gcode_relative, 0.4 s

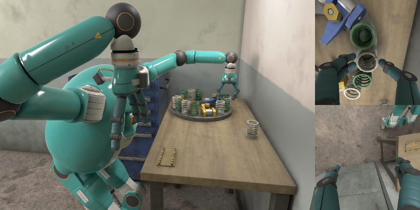R 328 -418 1069, 0 0 -100, 0 100 0, 126, tips 0 -75 146, 12 74 147, -12 74 147. L 546 510 896, -2 1 -100, 100 4 -2, 52, tips 0 35 145, 12 -34 147, -12 -35 147. Base. Camera 535 -867 1287, -28 91 -31, 96 29 -2

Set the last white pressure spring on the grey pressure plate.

T2 G91 G1 X12.6 Y-31.3 Z48.3 A-0.1 B-0.1 C4.5 S57.3
